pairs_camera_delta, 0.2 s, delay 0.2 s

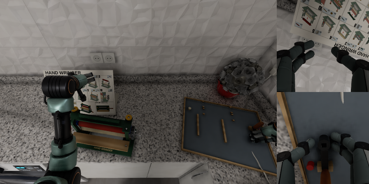R 678 273 728, 1 65 76, -96 -20 18, 32, tips 0 -25 145, 12 24 147, -12 24 147. L -263 -59 628, -8 -18 98, -94 34 -1, 34, tips 0 26 145, 12 -25 147, -12 -25 147. Base. Head 0 49. Camera 757, 0 -66 -75

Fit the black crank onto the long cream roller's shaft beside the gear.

R: position x=+0 y=+0 z=+0 grip=-31 thumb thumb_x=+0 thumb_y=+12 thumb_z=-2 index index_x=+0 index_y=-11 index_z=-1 middle middle_x=+0 middle_y=-11 middle_z=-1 | L: position x=+0 y=+0 z=+0 rotation rx=+0.1 ry=+0.0 rz=+0.0 grip=+1 thumb thumb_x=+0 thumb_y=+0 thumb_z=+0 index index_x=+0 index_y=+0 index_z=+0 middle middle_x=+0 middle_y=+0 middle_z=+0 | base forward=+0 left=+0 turn_left=+0.0 | head pan=-0.1 tilt=-0.1
